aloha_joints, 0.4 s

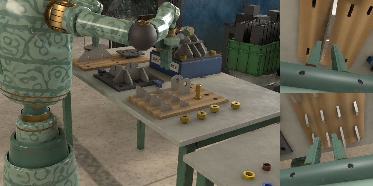R joints 83 66 -70 111 128 -121 -95, 448 -343 981, -1 -1 -100, 0 -100 1, 24. L joints 119 62 -125 106 119 -85 65, 463 350 927, 0 -1 -100, 0 -100 1, 23. Torso joints 304. Base. Camera -385 -1453 1376, 51 79 -35, 85 -53 2
[2.071, 1.087, -2.177, 1.853, 2.082, -1.475, 1.130, 0.21, 1.455, 1.158, -1.226, 1.934, 2.236, -2.119, -1.655, 0.22, 0.304, 0.000, 0.000, 0.000]

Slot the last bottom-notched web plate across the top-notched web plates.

[2.062, 1.086, -2.179, 1.855, 2.064, -1.465, 1.135, 0.21, 1.455, 1.157, -1.226, 1.934, 2.236, -2.120, -1.655, 0.22, 0.304, 0.000, 0.000, 0.000]
